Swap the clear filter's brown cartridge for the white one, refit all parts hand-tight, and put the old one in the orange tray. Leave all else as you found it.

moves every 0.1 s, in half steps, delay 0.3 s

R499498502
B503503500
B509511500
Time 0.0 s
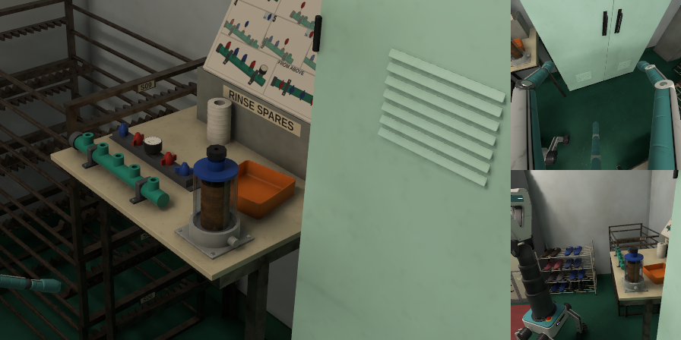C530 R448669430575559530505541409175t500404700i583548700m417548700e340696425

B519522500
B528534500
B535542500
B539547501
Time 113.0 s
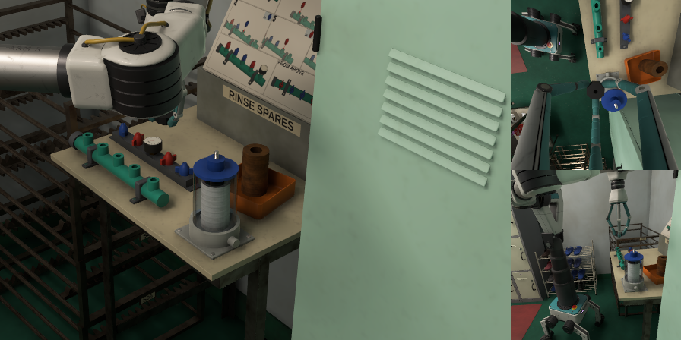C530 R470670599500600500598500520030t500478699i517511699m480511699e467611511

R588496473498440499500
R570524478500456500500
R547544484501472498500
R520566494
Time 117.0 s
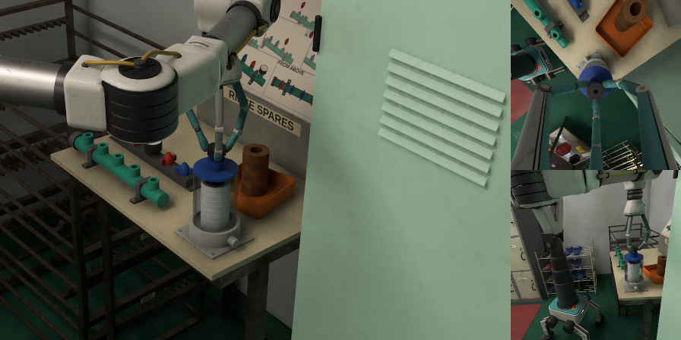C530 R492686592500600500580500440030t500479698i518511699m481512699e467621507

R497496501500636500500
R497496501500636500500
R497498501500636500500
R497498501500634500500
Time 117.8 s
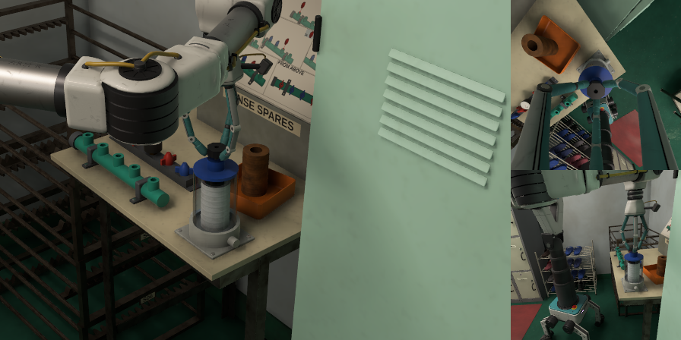C530 R492687592500600500446500416030t500479699i518511699m481512699e467621507

R496496500501634498500
R496496500500636500500
R496498500500636500500
R496498503500636500500i477493492m522487491
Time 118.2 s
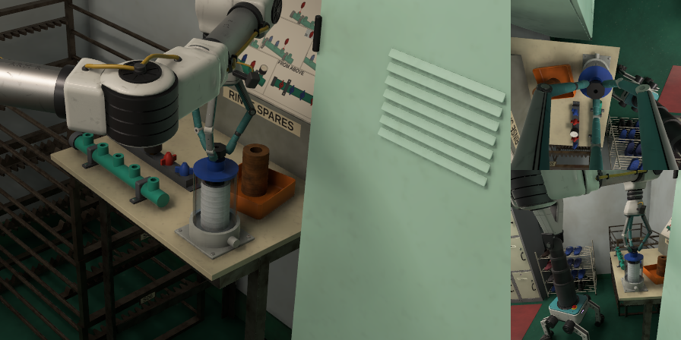C530 R492687591500600500402500480030t500478699i518511699m481512699e467621507

R495496502500634500500
R495496502500636500500
R496496503500636500500e500500500
R496498503500636500500
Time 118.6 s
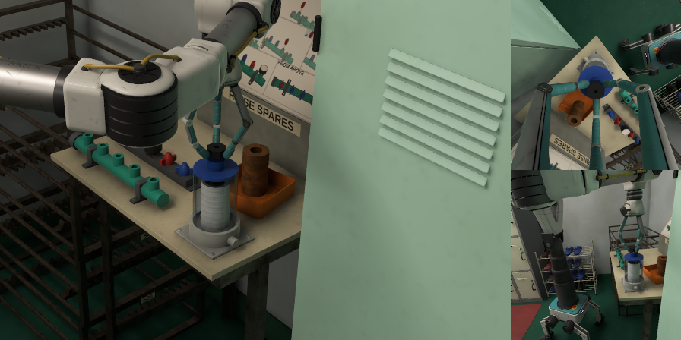C530 R492687591500600500418500557031t500478699i518511699m481512699e467621506

R496496503500628500500
R496496500500590500500
R497496501500548500500
hold
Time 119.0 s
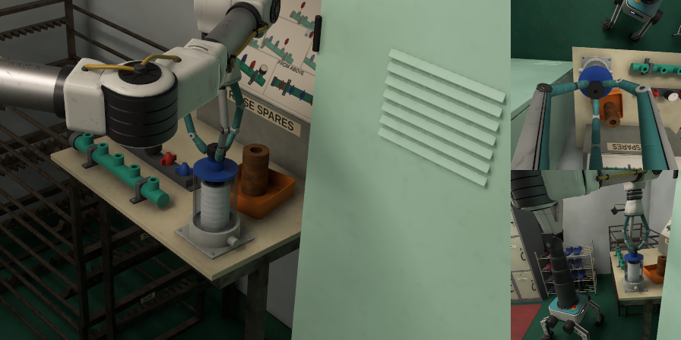C530 R492687592500600500483500599030t500478699i518511699m481511699e467622507

hold
hold
R497496501500498500500t499509498i483494495m517491494
R497496501500488500500t500503499i494498498m506497498
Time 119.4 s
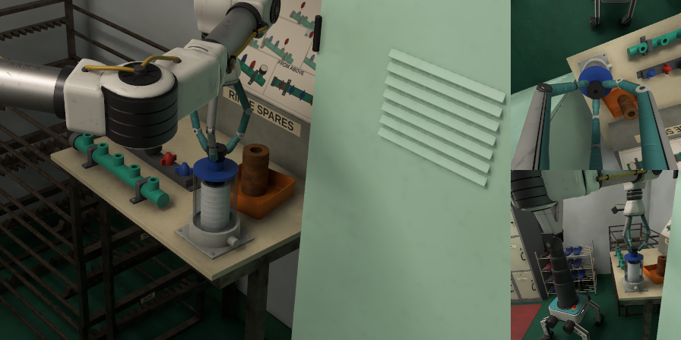C530 R492687592500600500514500599031t500478699i517511699m481512699e467622507

R497496501500450500500t500499500i501500500m499500500
R497498501500408500500t500499500i501501500m499501500
R499498502500376500500t500499500i502501500m499501500
R499498502501364498500t500498500i502501500m499502500
R496498503501360498500t500496500i503502500m498503500
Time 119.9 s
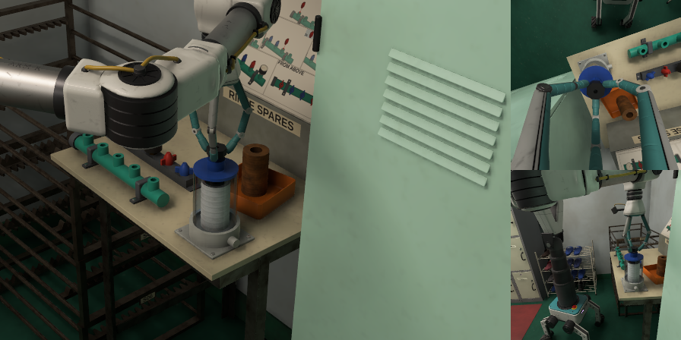C530 R492687592500600500505500600033t500477699i518512699m479512699e467622507

R497498501499360497500t500497500m498502500e500492496
R497498501498360499500i502501500
R497498501498360499500t500499500i503500500m499500500
R497496501500360500500
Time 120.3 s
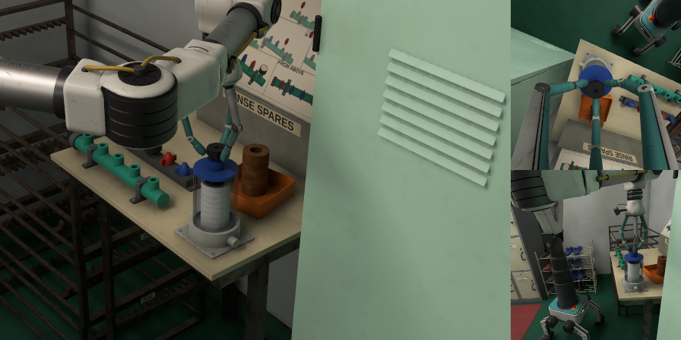C530 R492687592500600501435500576039t500474699i521514699m477514699e467622506

R497496501500360500500
R497496501500360500500
R497498501500360500500
R497498501500360500500
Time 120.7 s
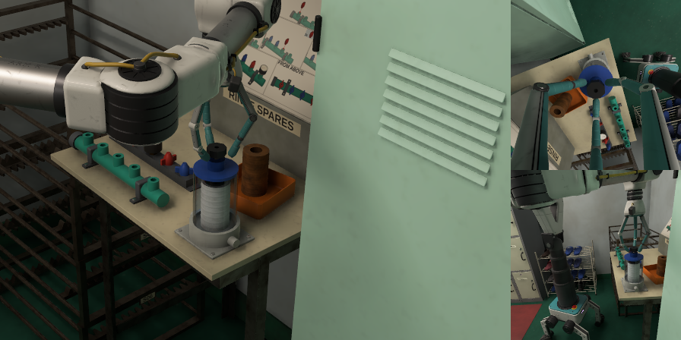C530 R492687592500600500400500503044t500472699i524514699m476515699e467621507

R497498501501360498500t500499500
R497498501501360498500e499494497
R497498501501360498500
R497496501500360500500
